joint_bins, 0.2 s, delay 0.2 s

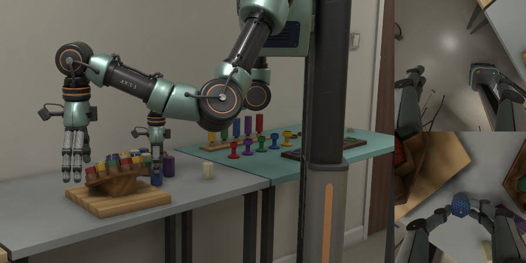R joints -5 -3 98 -2 -93 86, 389 -222 61, 0 0 -100, 6 -100 0, 28, tips 0 -22 145, 12 24 146, -12 23 146. L joints 20 31 93 32 -113 92, 497 411 248, 0 0 -100, 0 -100 0, 126, tips 0 75 145, 12 -74 147, -12 -74 147. Torso joints 882. Base. Camera 206 1664 608, 3 -98 -22, -100 -3 1

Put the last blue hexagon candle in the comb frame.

131 154 138 154 116 129 27 128 125 130 128 129 129 128 129 129 128 128 128 128 128 128 255 128 128 128 128 128 128 128 128 128 128 128 128 128
